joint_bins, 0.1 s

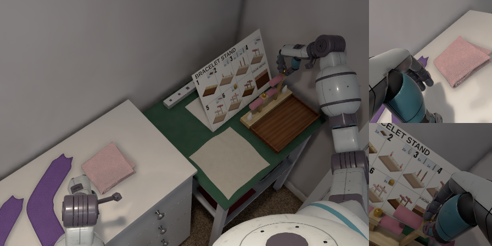R joints 40 47 15 77 55 -83 -29, 692 -698 237, 4 0 -100, 98 18 4, 4, tips 22 45 153, 31 68 154, 5 71 154. L joints 32 29 -8 134 26 -109 27, 560 241 265, 0 0 -100, -100 0 0, 60, tips 21 -18 153, 30 -98 154, 6 -98 154. Torso joints 539. Base. Camera 42 192 1364, 47 -28 -83, -51 -86 0

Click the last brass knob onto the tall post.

128 128 128 128 128 129 128 0 128 128 128 128 128 128 128 128 128 128 128 128 128 128 128 128 129 128 128 128 128 128 128 128 128 128 128 128 128 128
